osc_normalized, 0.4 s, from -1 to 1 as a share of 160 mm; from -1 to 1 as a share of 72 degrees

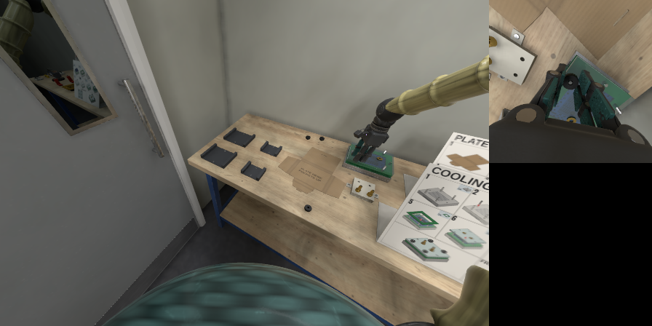R 728 -520 83, 1 1 -100, 98 -21 1, 25. Base. Camera 132 2 596, 72 3 -70, 4 -100 0

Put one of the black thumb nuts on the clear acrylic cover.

[0.004, -0.004, -0.001, 0.001, 0.000, -0.504, 0.67, 0.000, 0.000, 0.000]
